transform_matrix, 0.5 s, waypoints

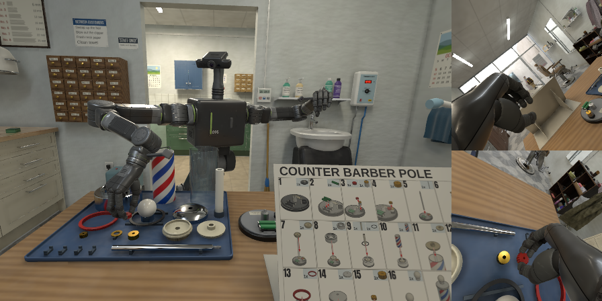R 455 -490 77, 0 0 -100, 59 -81 0, 14, tips 15 32 124, 24 62 125, 6 62 125, -10 43 56, -22 42 51. L 442 267 365, 48 -51 -71, -39 60 -69, 16, tips 15 -31 124, 21 -62 125, 4 -62 126, -12 -62 122, -28 -65 109. Base. Camera 1103 -506 397, -87 45 -22, 46 89 2
right matrix: 0.809 0.587 -0.001 0.455 0.587 -0.809 0.000 -0.490 -0.001 0.000 -1.000 0.077; gripper: 0.014; thumb: 0.015 0.032 0.124; index: 0.024 0.062 0.125; middle: 0.006 0.062 0.125; ring: -0.010 0.043 0.056; little: -0.022 0.042 0.051
left matrix: -0.784 -0.395 0.480 0.442 -0.615 0.602 -0.509 0.267 -0.088 -0.694 -0.715 0.365; gripper: 0.016; thumb: 0.015 -0.031 0.124; index: 0.021 -0.062 0.125; middle: 0.004 -0.062 0.126; ring: -0.012 -0.062 0.122; little: -0.028 -0.065 0.109
base: 0.000 0.000 0.000

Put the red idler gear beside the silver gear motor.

right matrix: 0.385 0.923 -0.003 0.509 0.923 -0.385 0.001 -0.328 0.000 -0.003 -1.000 0.097; gripper: 0.000; thumb: 0.015 0.040 0.121; index: 0.023 0.057 0.123; middle: 0.006 0.058 0.123; ring: -0.010 0.042 0.056; little: -0.021 0.041 0.052
left matrix: -0.783 -0.393 0.481 0.442 -0.615 0.601 -0.510 0.268 -0.089 -0.695 -0.713 0.366; index: 0.021 -0.063 0.126; middle: 0.004 -0.063 0.126
